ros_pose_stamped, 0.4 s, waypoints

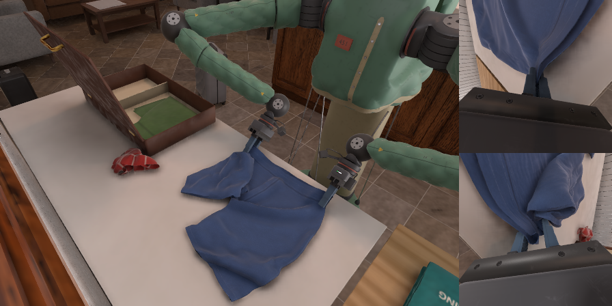R 543 -120 29, 71 0 -71, 71 -1 71, 27. L 543 211 31, 71 0 -71, -71 0 -71, 3. Base. Camera 1146 394 736, -52 -53 -67, -72 69 1
right_pose: {position: {x: 0.5429, y: -0.1196, z: 0.0288}, orientation: {x: 0.656, y: 0.650, z: 0.271, w: 0.271}}
right_gripper: {position: 0.0273}
left_pose: {position: {x: 0.5428, y: 0.2106, z: 0.0308}, orientation: {x: -0.652, y: 0.655, z: -0.271, w: 0.270}}
left_gripper: {position: 0.0031}
base: {forward: 0.0000, left: 0.0000, turn_left: 0.000}

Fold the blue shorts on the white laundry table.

right_pose: {position: {x: 0.5421, y: -0.1190, z: 0.0293}, orientation: {x: 0.656, y: 0.650, z: 0.270, w: 0.271}}
right_gripper: {position: 0.0173}
left_pose: {position: {x: 0.5428, y: 0.2107, z: 0.0308}, orientation: {x: -0.652, y: 0.655, z: -0.271, w: 0.270}}
left_gripper: {position: 0.0000}
